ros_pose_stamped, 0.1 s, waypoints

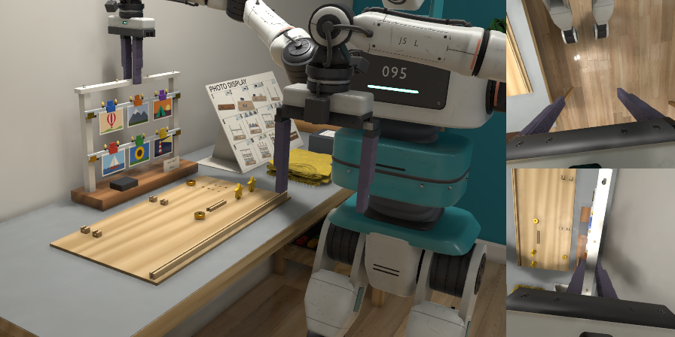R 67 -756 313, 1 -1 -100, 0 -100 1, 23. L 440 -5 262, 0 0 -100, 0 100 0, 128. Base. Camera 1202 332 574, -81 -49 -31, -53 85 3
right_pose: {position: {x: 0.0674, y: -0.7556, z: 0.3133}, orientation: {x: 1.000, y: -0.001, z: 0.006, w: 0.005}}
right_gripper: {position: 0.0230}
left_pose: {position: {x: 0.4403, y: -0.0049, z: 0.2621}, orientation: {x: 0.000, y: -1.000, z: 0.000, w: 0.000}}
left_gripper: {position: 0.1280}
base: {forward: 0.0000, left: 0.0000, turn_left: 0.000}

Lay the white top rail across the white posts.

right_pose: {position: {x: 0.0665, y: -0.7556, z: 0.3126}, orientation: {x: 1.000, y: -0.001, z: 0.001, w: 0.007}}
right_gripper: {position: 0.0360}
left_pose: {position: {x: 0.4409, y: -0.0049, z: 0.2620}, orientation: {x: 0.000, y: -1.000, z: 0.000, w: 0.000}}
